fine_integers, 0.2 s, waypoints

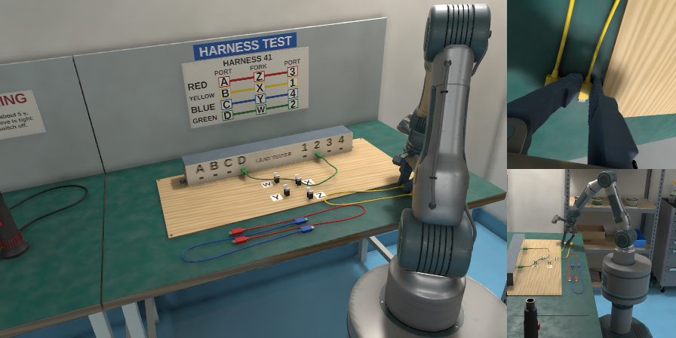R 433 -277 13, 26 -4 -96, 96 -13 27, 16. Base. Camera -435 517 679, 84 -28 -47, -35 -94 -7
43284,-27742,1349,22031,19273,2605,1647,0,0,0

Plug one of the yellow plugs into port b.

43341,-27742,3265,22029,19273,2615,1261,-9,0,3
